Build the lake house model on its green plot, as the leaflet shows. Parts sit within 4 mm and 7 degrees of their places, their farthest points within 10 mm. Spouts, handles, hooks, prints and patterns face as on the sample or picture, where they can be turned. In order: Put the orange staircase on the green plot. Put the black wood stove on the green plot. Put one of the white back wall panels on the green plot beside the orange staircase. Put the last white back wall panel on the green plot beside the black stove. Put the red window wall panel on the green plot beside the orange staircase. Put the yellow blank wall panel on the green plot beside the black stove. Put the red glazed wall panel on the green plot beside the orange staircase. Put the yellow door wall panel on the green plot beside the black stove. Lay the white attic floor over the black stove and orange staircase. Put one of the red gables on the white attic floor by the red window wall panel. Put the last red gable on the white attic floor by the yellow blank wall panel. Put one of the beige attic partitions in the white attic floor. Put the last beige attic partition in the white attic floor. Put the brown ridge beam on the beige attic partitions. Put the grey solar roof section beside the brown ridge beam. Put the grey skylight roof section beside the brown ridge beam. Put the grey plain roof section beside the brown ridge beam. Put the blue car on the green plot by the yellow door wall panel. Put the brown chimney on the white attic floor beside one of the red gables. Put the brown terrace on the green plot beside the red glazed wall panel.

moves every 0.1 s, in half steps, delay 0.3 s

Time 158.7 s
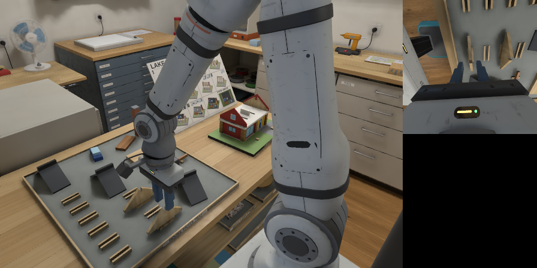C531 R477626375501600500427501569030e521492345

R498518502
R498536502
R498544502
R500536500
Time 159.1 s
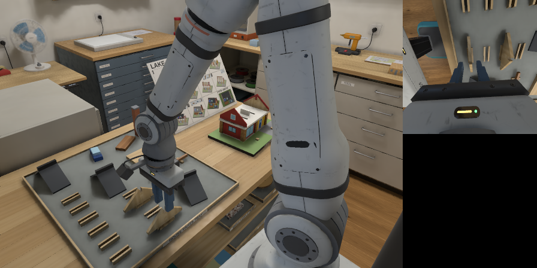C531 R477627375501600500427501569030e520492346

R502522498
hold
hold
R500498500500500500470
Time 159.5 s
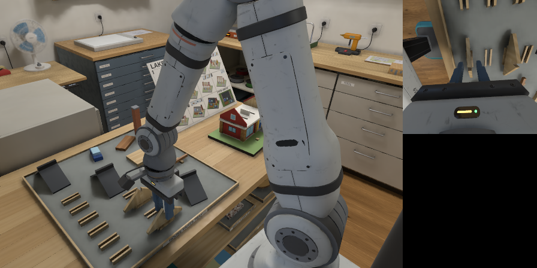C531 R477635375501600500427501569030e514495350

hold
hold
hold
hold
hold
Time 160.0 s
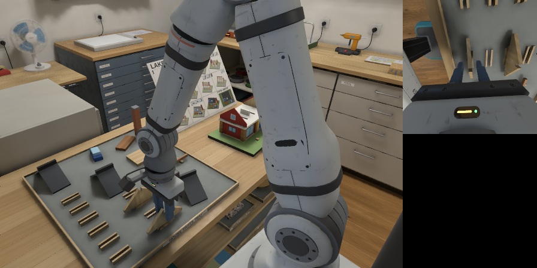C531 R477635375501600500427501569025e514495350

R500500500
hold
hold
hold
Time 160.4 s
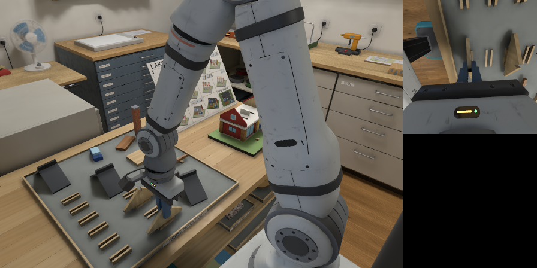C531 R476635375501600500427501569007e514495350

R500480502
R504458506500502500500
R517436529500510500500
R531428555500520500500
R542434578500528500500
R548446588500532500500
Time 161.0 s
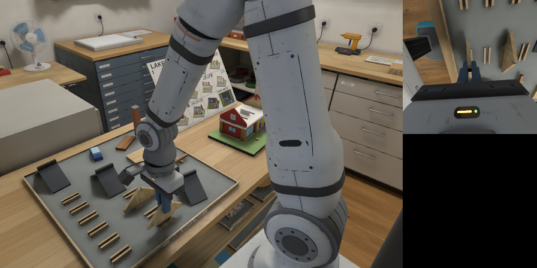C531 R477630376501600500428501569007e517494348

R550454592500534498500
R550456596500536498500
R552458596502536498500
R552460596502534498500
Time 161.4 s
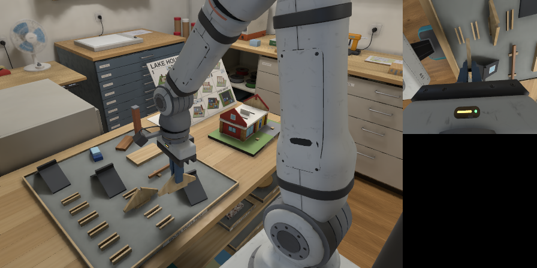C531 R485617391500600499443501582007e528491346

R554462597500534498500
R552466598500536498500
R554468599500536500500
R554470597502536500500
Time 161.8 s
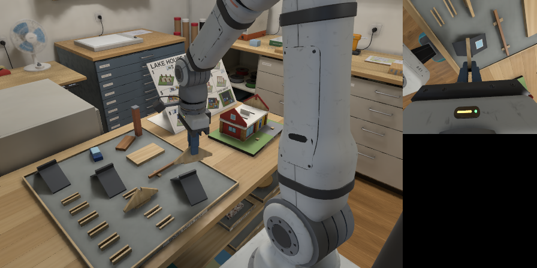C531 R497607413500600499468501595007e532491350

R554472599502536498500
R554476599500536498500
R551480600500536498500
R553482601502536500500
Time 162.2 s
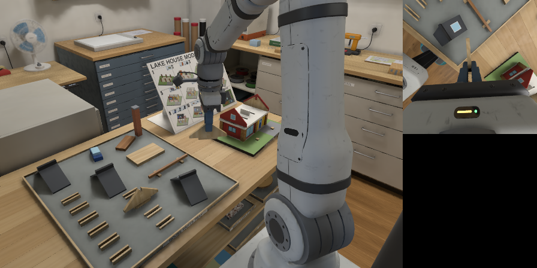C531 R508601433500600499493501600007e533493359

R553486601502536500500
R556488599500538500500
R555494601500538498500
R553496601502536498500
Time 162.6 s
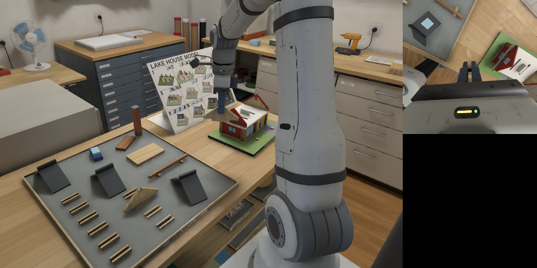C531 R519597453500600499519501598007e535498372

R554502599502536500500
R552510596502536500500
R550526592500534500500
R544540584500530500500
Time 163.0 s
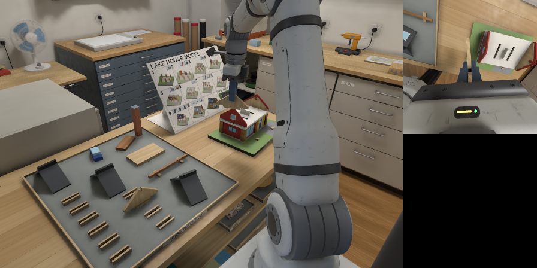C531 R530596474500600499544501590007e538506387

R533562562500522500500
R520576535502514498500
R507568514
R500544504
